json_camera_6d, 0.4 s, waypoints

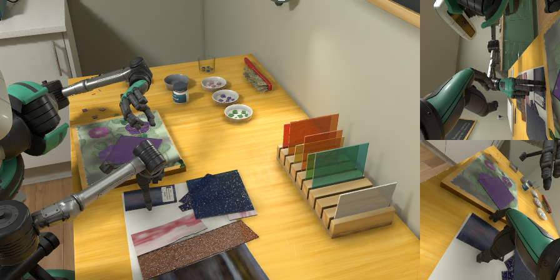R -173 144 1194, 2 82 57, -21 -55 81, 93, tips 15 -7 124, 24 101 125, 7 102 125, -10 40 66, -22 40 59. L -179 -47 1202, 54 77 -33, 60 -7 80, 34, tips 15 -23 124, 24 -71 125, 6 -71 125, -10 -40 66, -21 -39 59. Camera 816, -2 -82 -57
{"right": {"position": [-0.173, 0.144, 1.194], "rotation": [-0.977, 0.136, -0.166, -0.214, -0.552, 0.806], "gripper": 0.093, "thumb": [0.015, -0.007, 0.124], "index": [0.024, 0.101, 0.125], "middle": [0.007, 0.102, 0.125], "ring": [-0.010, 0.040, 0.066], "little": [-0.022, 0.040, 0.059]}, "left": {"position": [-0.179, -0.047, 1.202], "rotation": [-0.594, 0.628, 0.503, 0.598, -0.075, 0.798], "gripper": 0.034, "thumb": [0.015, -0.023, 0.124], "index": [0.024, -0.071, 0.125], "middle": [0.006, -0.071, 0.125], "ring": [-0.010, -0.040, 0.066], "little": [-0.021, -0.039, 0.059]}}

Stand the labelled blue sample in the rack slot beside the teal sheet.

{"right": {"position": [-0.173, 0.145, 1.198], "rotation": [-0.977, 0.141, -0.163, -0.214, -0.561, 0.800], "gripper": 0.091, "thumb": [0.015, -0.007, 0.125], "index": [0.024, 0.099, 0.126], "middle": [0.007, 0.101, 0.125], "ring": [-0.010, 0.040, 0.065], "little": [-0.021, 0.040, 0.058]}, "left": {"position": [-0.179, -0.047, 1.202], "rotation": [-0.594, 0.628, 0.503, 0.598, -0.075, 0.798], "gripper": 0.034, "thumb": [0.015, -0.022, 0.124], "index": [0.023, -0.071, 0.125], "middle": [0.006, -0.071, 0.125], "ring": [-0.010, -0.041, 0.065], "little": [-0.021, -0.039, 0.059]}}
